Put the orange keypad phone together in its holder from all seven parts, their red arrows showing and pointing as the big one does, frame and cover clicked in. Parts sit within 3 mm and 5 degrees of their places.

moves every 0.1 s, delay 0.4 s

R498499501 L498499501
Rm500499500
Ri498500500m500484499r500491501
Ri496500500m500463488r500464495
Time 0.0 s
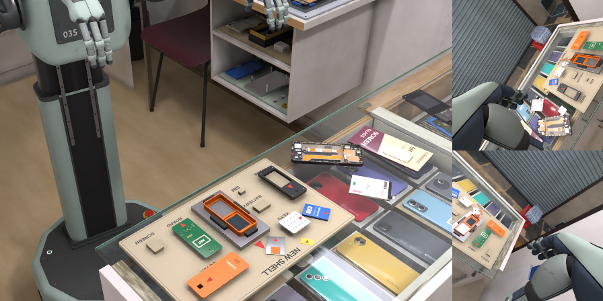C537 R447619481500600500550500414080t513490603i518589604m503590605r489590602e369573517 L522629535500600501450499586081t513510603i518411604m503411605r489410602e514588620

R499500500i496500500m501452468r502446473
Ri497500500m502463463r502455456
Rm502482471r502478459
Rm501495487r501496477
Rm500498494
Rm500500496r500500497
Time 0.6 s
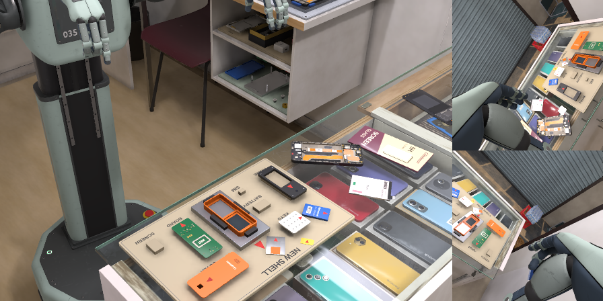C537 R447619481500600500550500414063t513490603i514589604m504541579r491538580e370573517 L522629535500600501449499586081t513510603i518411604m503411605r489410602e514588620

B502502500
B508509500
L500500500 B516518500
B524527500
B531535500
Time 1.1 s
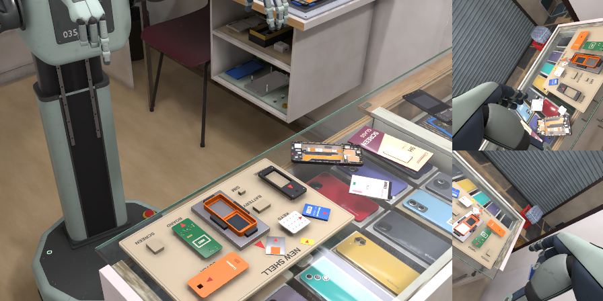C537 R447619481500600500550500414060t513489603i513589604m505536563r491534556e370573517 L522629535500600501449499586081t513510603i518411604m503411605r489410602e514588620

B536541500
B541546499
B544549499
B545551500
B544551500
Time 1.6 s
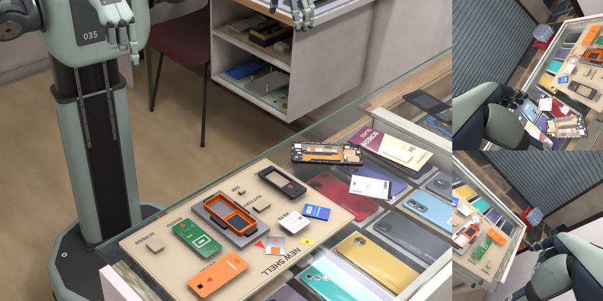C537 R466619477500600500550500414061t513489603i513589604m505537563r491534555e390573513 L541629531500600501449499586081t513510603i518411604m503411605r489410602e534588616

B543549500
B540544500
B535539500
B529533499
B522525499
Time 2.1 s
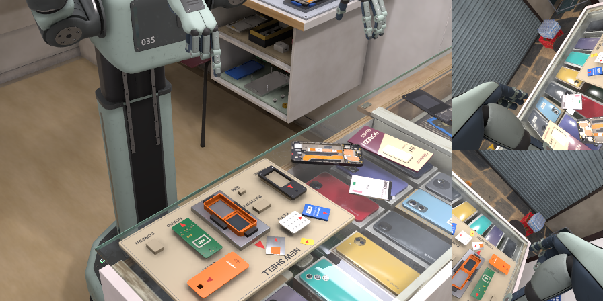C537 R501619470500600500550500414061t513489603i513589604m505537563r491534555e423573507 L576629524500600501450499586081t513510603i518411604m503411605r489410602e568588609

B514516500
hold
hold
hold
hold
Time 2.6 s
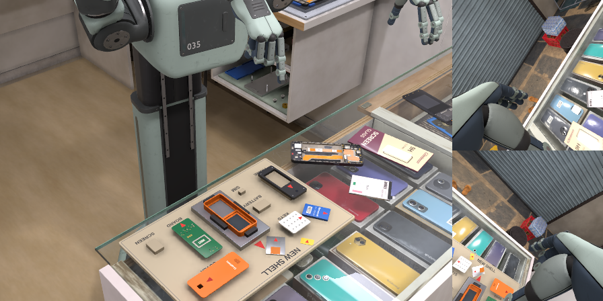C537 R521619466500600500550500413061t513489603i513589604m505537563r491534555e441573503 L596629520500600501450499586081t513510603i518411604m503411605r489410602e587588606

hold
hold
hold
hold
hold
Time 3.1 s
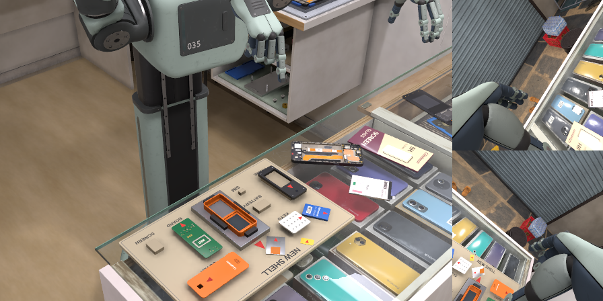C537 R521619466500600500550500413061t513489603i513589604m505537563r491534555e444573502 L596629520500600501450499586081t513510603i518411604m503411605r489410602e589588605

hold
hold
R500506499500499500500t500503501i500497501
R502513499500498500500t500506501i500494501
R503525498500497500500t500509500i499491499
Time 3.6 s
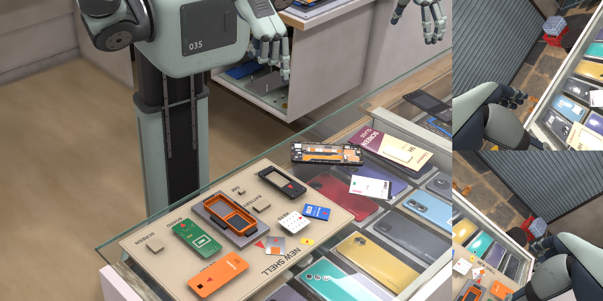C537 R521619466500600500550500414061t513489603i513589604m505537563r491534555e444573502 L596629520500600501450499586081t513510603i518411604m503411605r489410602e589588605

R505536496500497499500t500510495i500490494
R506546494500497499500t500511490i500490490
R508552494500497500500t500510487i500491488
R508555494500496500500t500513497i500491499m500500499r500500499
R509555494500496499500t500500498i500501499m500500499r501500500e512525476
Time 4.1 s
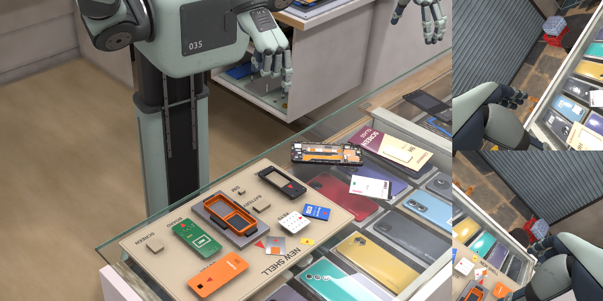C537 R523629465500600500553500415046t513499604i513578603m505537563r491534555e444576498 L597629520500600501450499586081t513510603i518411604m503411605r489410602e589588605

R508555494500497499500t500500497i500500497m499500500r500500501e514527476
R508554494500497500500t500505499i501492497m500500499r500500499e516528479
R508554494500496500500t501521496i503479493m500500498r500500498
R509555494500496499500t500499499i500501498m500500501r500501500
R509555494500497499500t500496497i499506499m500500501r500500501
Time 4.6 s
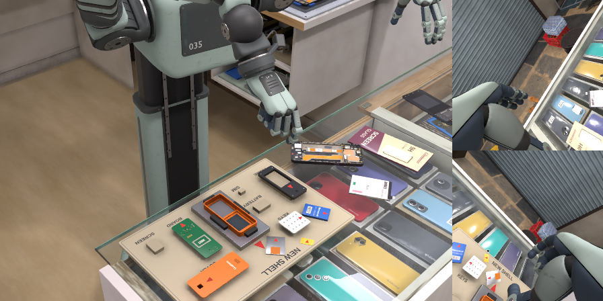C537 R528658461500600500558500419032t513509594i513570595m505537562r492534555e450587486 L597629520500600501450499586081t513510603i518411604m503411605r489410602e589588605

R509552494500497499500t499488499i498513501
R507542495500497499500t499494499
R505531496500497500500
R503523498500497500500
R502519499
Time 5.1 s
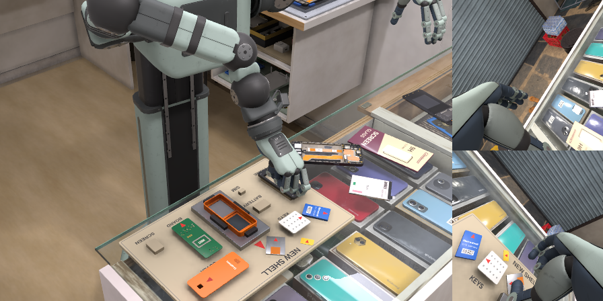C537 R534687457500600500563500423027t513512591i513567592m505537562r492534555e459602478 L597629520500600501450499586081t513510603i518411604m503411605r489410602e589588605

R500511499500499499500
hold
hold
hold
hold
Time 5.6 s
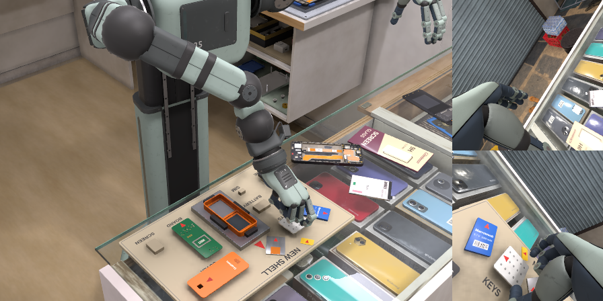C537 R536699456500600500567500425031t512509591i513569592m505537562r492534555e463610476 L597629520500600501450499586081t513510603i518411604m503411605r489410602e589588605

hold
R498499501
hold
R498499501
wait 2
R499501499499500501500
R500503498
R500506499499500501500
R499508499
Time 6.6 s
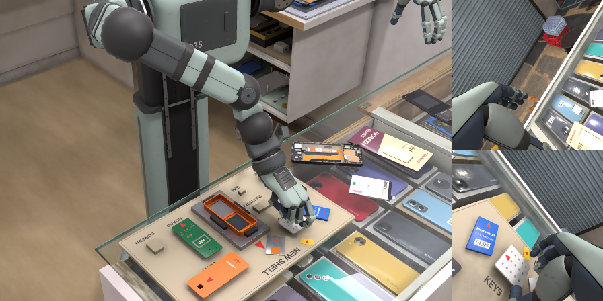C537 R536699456500600500567500426031t512509591i513569592m505537562r492534555e462610476 L597629520500600501450499586081t513510603i518411604m503411605r489410602e589588605

R498507500
R498505500
R499502501
R499501501
hold
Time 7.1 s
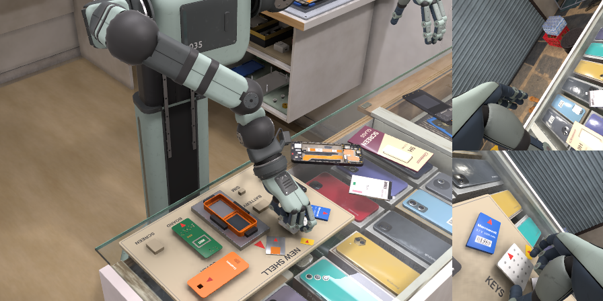C537 R536703455499600499567500425031t512509591i513569592m505537562r492534555e464612476 L597629520500600501450499586081t513510603i518411604m503411605r489410602e589588605

Rt500501500i500499500
Rt501505499i501495500
hold
Ri501495500
Rt501504500i501495500
Rt500501500i500498499
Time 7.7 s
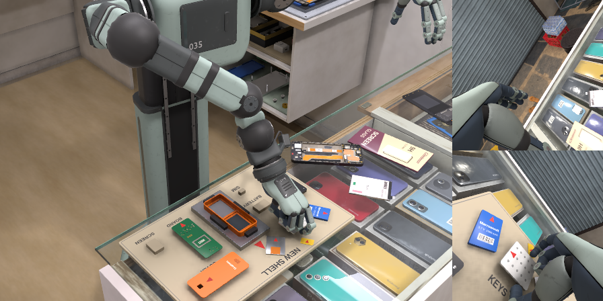C537 R536703455499600499567500426029t512510591i513568592m505537562r492534555e464612476 L597629520500600501450499586081t513510603i518411604m503411605r489410602e589588605

Rt500503500i500496499m500500498r500500498
Rm500500497
Rt500504499i500496499r500500497
R499498500m500500497
R499495500t500504499r500500498
R499491500t500505499i501495499m500500497r500500498e497499499
R499489501
